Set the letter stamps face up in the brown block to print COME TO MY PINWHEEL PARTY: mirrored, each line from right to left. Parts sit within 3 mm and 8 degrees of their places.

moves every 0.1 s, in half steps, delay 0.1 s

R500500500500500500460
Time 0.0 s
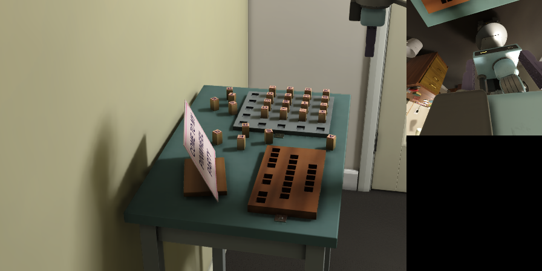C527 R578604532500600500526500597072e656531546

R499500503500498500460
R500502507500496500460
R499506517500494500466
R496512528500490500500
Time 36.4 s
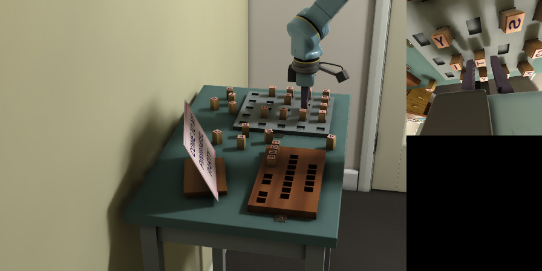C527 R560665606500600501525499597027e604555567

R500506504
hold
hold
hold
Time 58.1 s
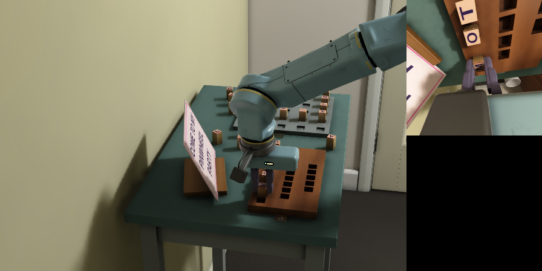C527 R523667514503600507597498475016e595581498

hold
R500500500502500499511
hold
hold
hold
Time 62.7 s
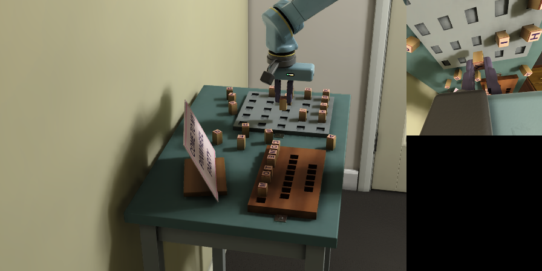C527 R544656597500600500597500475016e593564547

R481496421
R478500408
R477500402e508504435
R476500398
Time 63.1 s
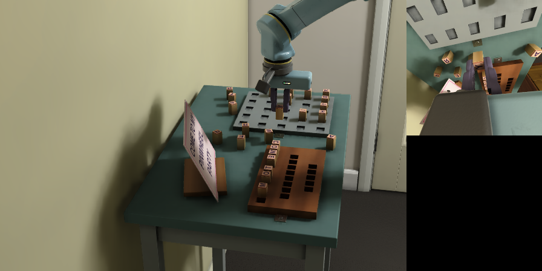C527 R540655582500600501597500475016e595562537

R477500395
R476500398
R475500396
R475500396
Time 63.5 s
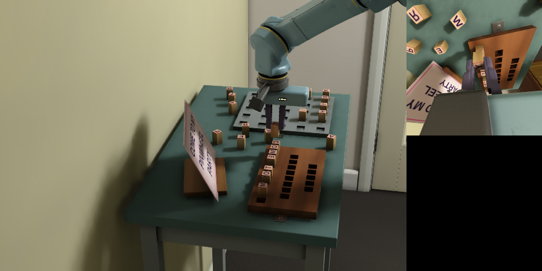C527 R534655557500600501597500475016e597564523

R476500398
R475500396
R476500398
R476500400
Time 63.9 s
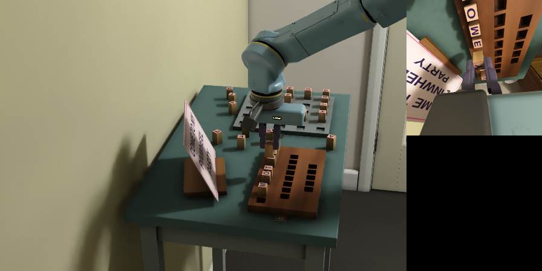C527 R528655535500600501597500475016e598567512

R477500402
R480502412
R482500427
R488502449
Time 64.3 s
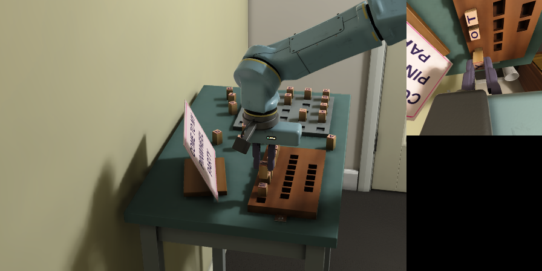C527 R524655517500600501597500475016e599573503

R492506463
R495508480e498516485
R498508492
R499506498
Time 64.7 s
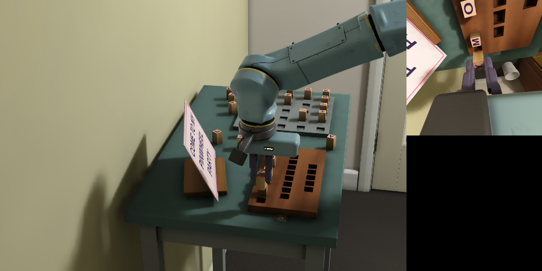C527 R522656508500600501597501475016e599576499

hold
hold
hold
R501514502
R501530502
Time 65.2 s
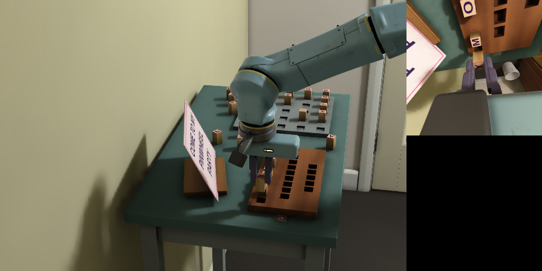C527 R522657508499600500597501475016e599577499

R500532500
R500522500
R500518500
R500520500
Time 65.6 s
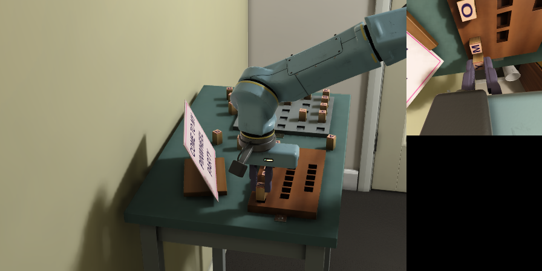C527 R522663508499600500597501475016e597579498

R500528500
R500534500
R500518500
R500502500
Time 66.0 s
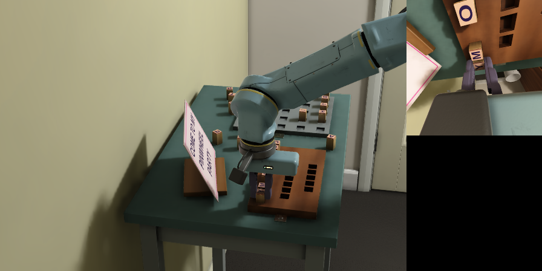C527 R522666508499600500597501475016e596581498

R500500500
hold
hold
R498498501502500499511
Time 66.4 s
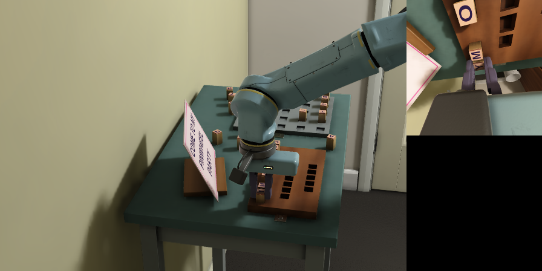C527 R522666508499600500597501475016e596581498

hold
R500500500500500500500
hold
R498494501
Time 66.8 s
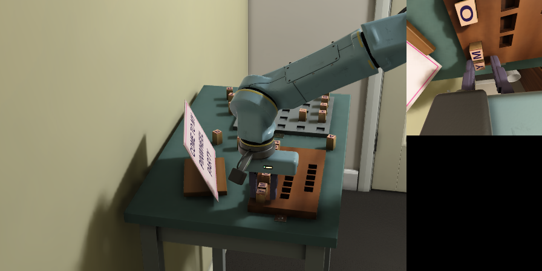C527 R522666508500600501597500475027e596581498

R495484508500498500500
R493474520500496500500
R495472535500494500500
R495478554500492500500
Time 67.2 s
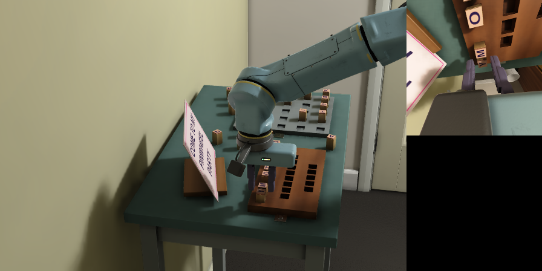C527 R521662511500600501597500477027e596580499

R494490571500490500500
R493498586500486500500
R492500596500482500500
R490500601500480500500
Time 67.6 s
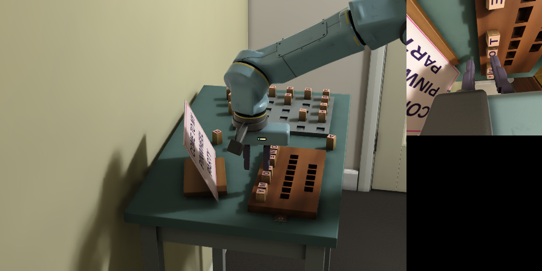C527 R520660527500600501599500486027e593576508

R491500606500478500500
R491500603500476500500
R491500603500474500500
R491500603500476500500
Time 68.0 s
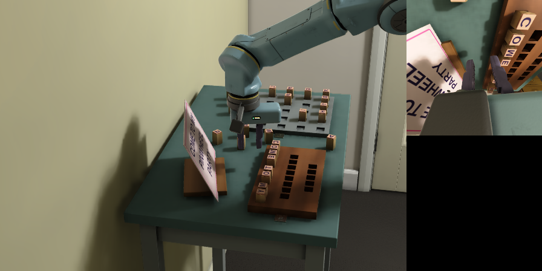C527 R518660550500600500600500504027e588574522

R491500603500476500500
R491500603500476500500
R491500603500476500500e481516565
R491500603500476500500
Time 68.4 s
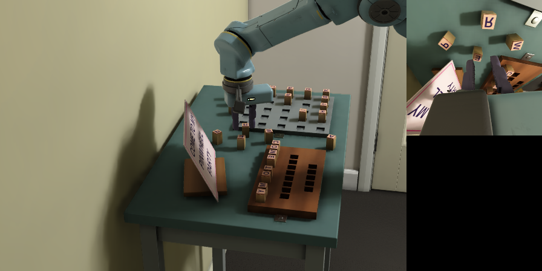C527 R516660570500600500598500520027e584575538

R491500603500476500500
R491500603501478502500
R491500603501480502500
R492500596500484500500
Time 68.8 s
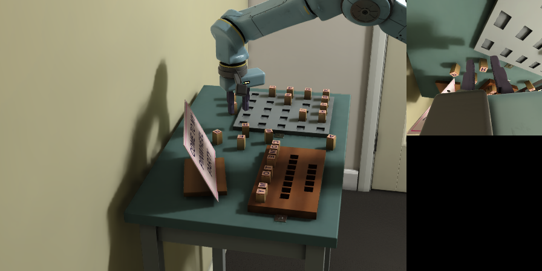C527 R515660592500600500593500537027e581580553

R493502583500486500500
R494502564500490500500
R496504549500492500500
R497506530
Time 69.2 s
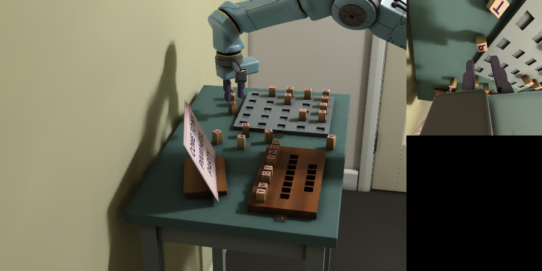C527 R513660611500600500588500548027e579586567

R498508513
R499506503
hold
R500502500
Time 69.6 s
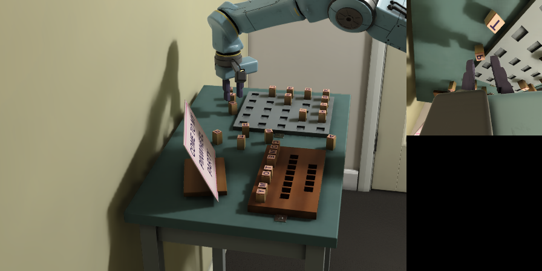C527 R513662614500600500587500549027e579589570

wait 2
R500512500
R500524500
R500528500
R503524501501500502484
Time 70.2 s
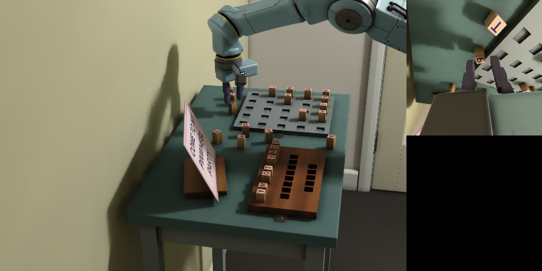C527 R513664614500600500587500549027e578590571

R504514502
hold
hold
hold
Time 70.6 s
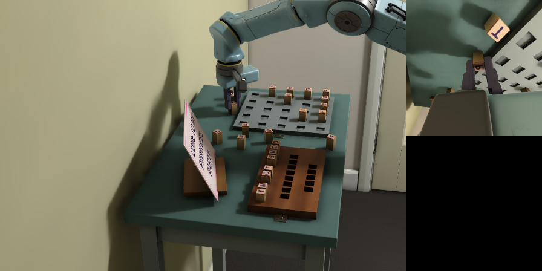C527 R513668615500600500587500549017e578591570

hold
hold
R500480500500500500490
R502460499
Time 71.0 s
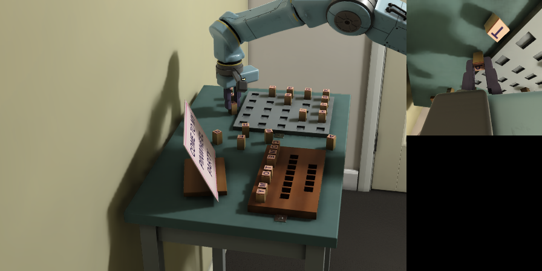C527 R513668615500600500587500549016e578591570

R503456498
R505466492499502498500
R508468479499506498500
R516470465500510500500
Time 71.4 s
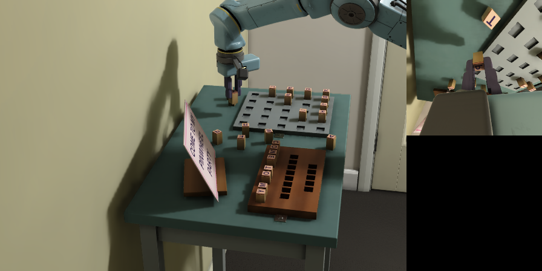C527 R514659613500600500588500548016e580586570

R526480445500514500500
R534494428500520500500
R539500416500526500500
R542500410500530500500e525454417
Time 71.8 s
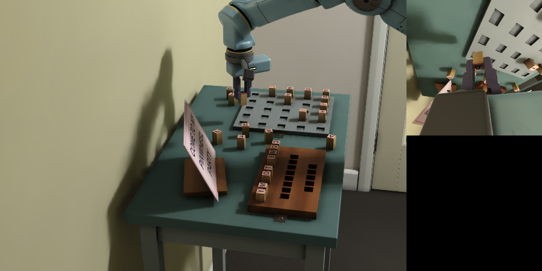C527 R520656600499600500593501536016e584577560

R544500409500534500500
R544500406500536500500
R545498408500538500500
R544500409500538500500
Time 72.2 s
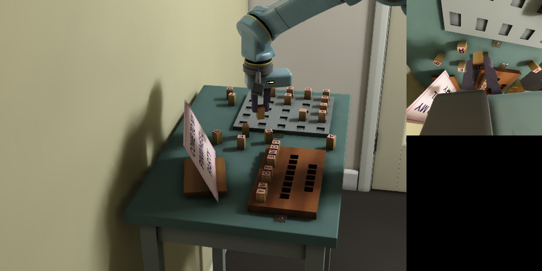C527 R530656580499600501599501511016e590567542

R545500408499534498500
R545500408499530498500
R540500418500526500500
R534500431500520500500
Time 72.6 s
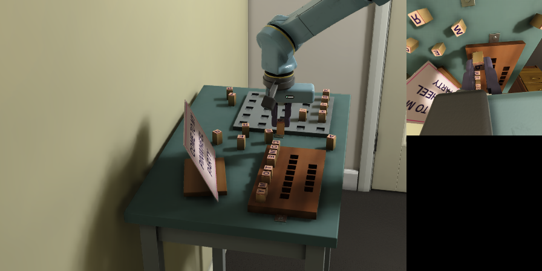C527 R538655563499600501599501488016e599561527

R525502448500514500500
R518506464500510500500
R509508480500506500500
R503508493
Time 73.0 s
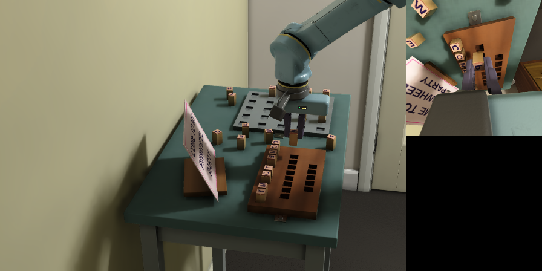C527 R544656550498600501597502476016e604559518

R500506500
hold
R500500500
hold
R500502500
R500516500499500498500
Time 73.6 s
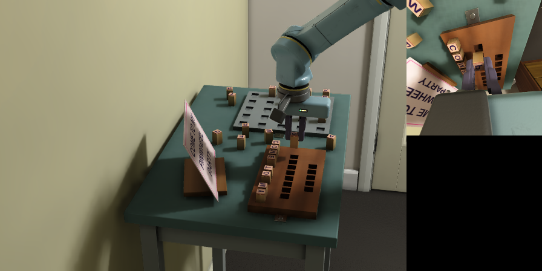C527 R544657550498600501597502475016e604559518

R502530499
R500530500
R502522499
R500518500
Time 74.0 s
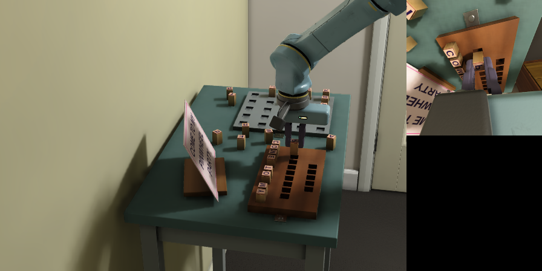C527 R544662550499600501597501475016e602561518

R500520500
R500528500
R500534500
R500518500
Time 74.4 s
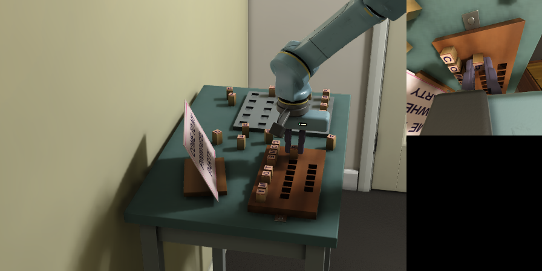C527 R544666550499600501597501475016e600563518

R500502500
R500498500
hold
hold
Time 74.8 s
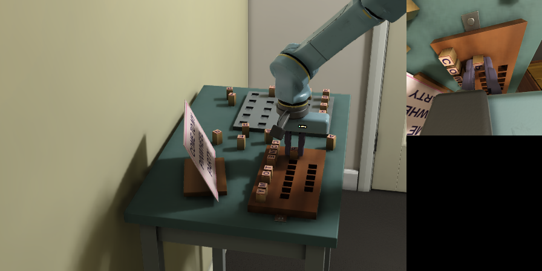C527 R544667550499600501597501475016e600563518

R498498501500500500511
hold
R500500500
hold
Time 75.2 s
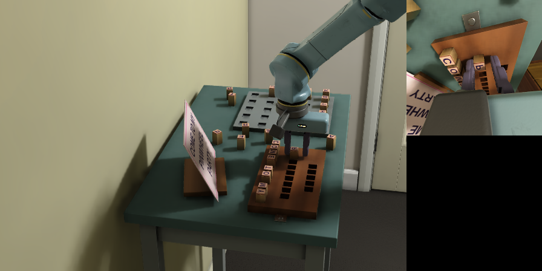C527 R544666550499600501597501475027e599563518

R500494504
R500484512
R501474525
R506470538
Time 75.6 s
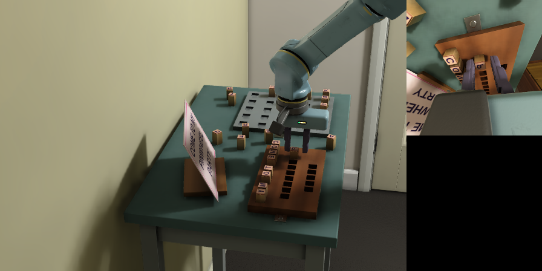C527 R544664552499600501597501475027e600562518

R512476556e504486526
R518488573
R521498585
R523500598
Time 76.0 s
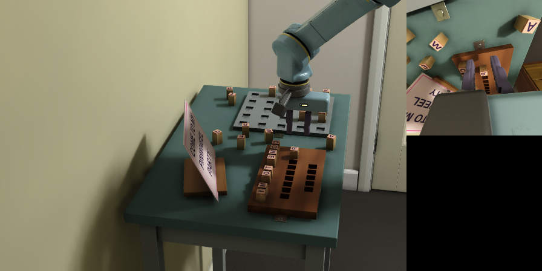C527 R546660562499600501597501475027e601559525

R523500598
R523500598
R523500589
R520500577
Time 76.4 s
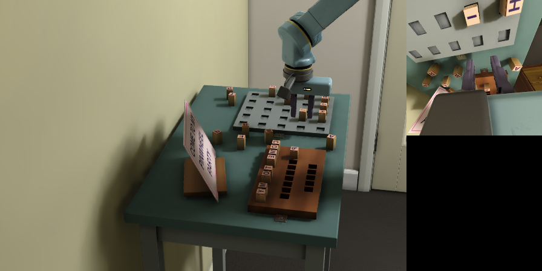C527 R552660586499600500597501475027e598559538

R513500557
R508502542
R506502526
R503502512
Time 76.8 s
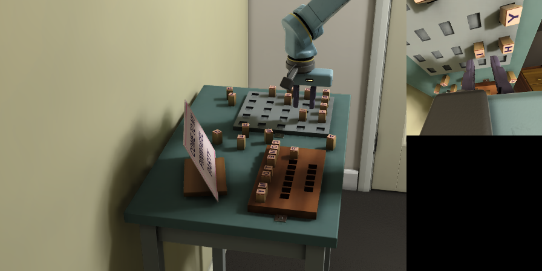C527 R555660597499600500597501475027e597559547

hold
R500500500
R501500502
hold
hold
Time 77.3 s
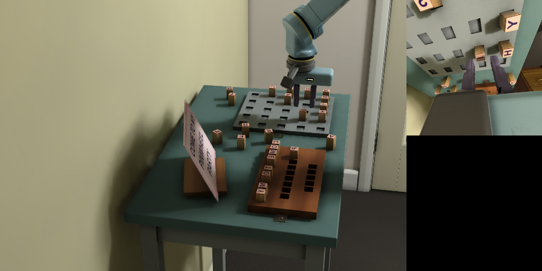C527 R556660599499600501597501475027e597559548

R500512500
R500524500
R502528499499500498500
R502524499499500498484
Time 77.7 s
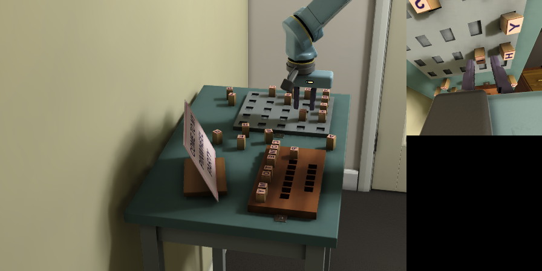C527 R556663599500600501597501475027e596560548

R502514499
R503506498
hold
hold
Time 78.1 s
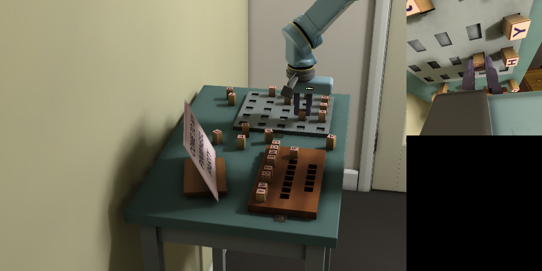C527 R556666599500600500597500475017e594562549

hold
hold
R500500500500500500490
hold
hold
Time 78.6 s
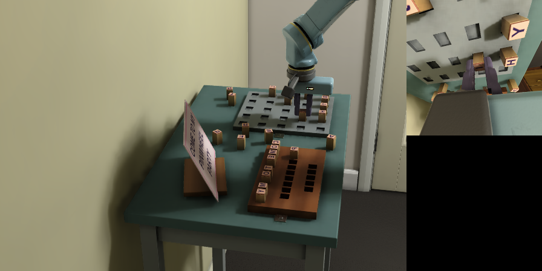C527 R556666598500600500597500475016e594562549

R500486500
R499470498
R499460494
R495458484
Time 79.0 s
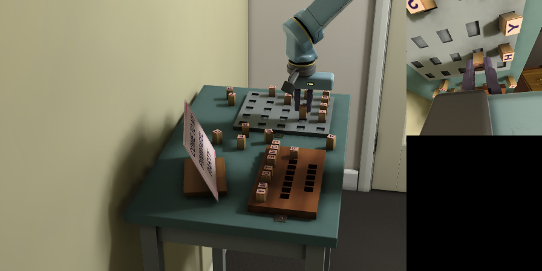C527 R556662598500600500597500475016e596560548

R491466466
R487474447
R482488427
R477496411e510500438
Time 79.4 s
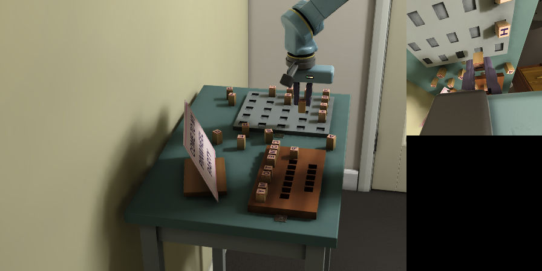C527 R554656589500600500597500475016e600557543

R477500402
R476500398
R476500398
R475500396
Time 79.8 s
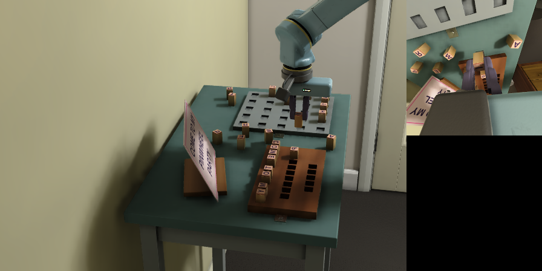C527 R549655568500600500597500475016e602557530

R477500407
R481502421
R484504438
R491504457
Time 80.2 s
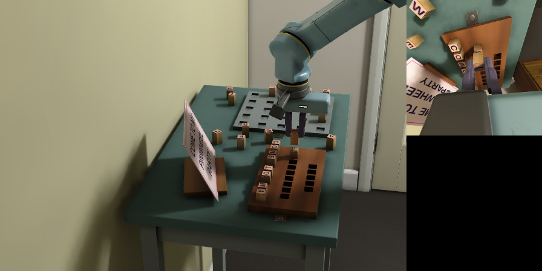C527 R544656549500600500597500475016e604558518

R496508477
R497510490501498502500
hold
hold
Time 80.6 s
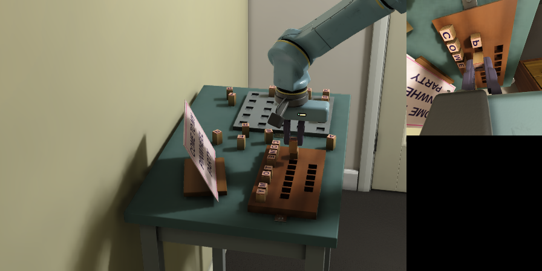C527 R543657544500600501597501476016e604560515

hold
R501516502
R503530501
R500530500
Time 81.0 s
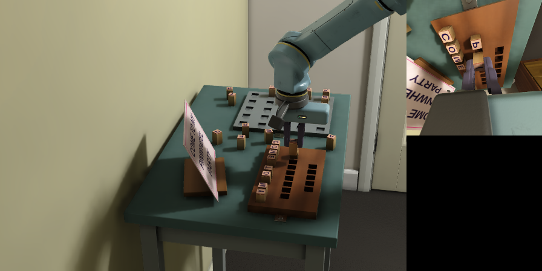C527 R543660544499600501597501476016e604560515

R500522500
R500518500
R500520500
R500528500
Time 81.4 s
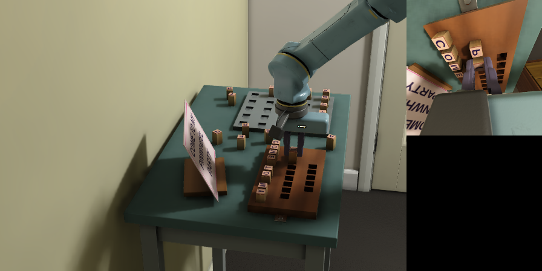C527 R543664544499600501597501476016e601563515

R500536500
R500520500
R500502500
R500498500
